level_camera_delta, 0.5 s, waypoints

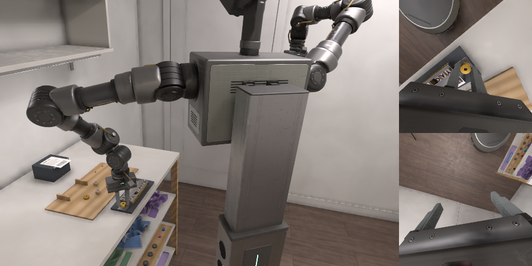R 482 251 1385, 0 100 0, -96 0 -30, 110. L -281 704 900, 0 100 0, -90 0 -44, 23. Base. Camera 742, 2 39 92, 100 -4 0

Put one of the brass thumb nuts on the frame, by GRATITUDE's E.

R500500500 L499504499500500500491 B500500500
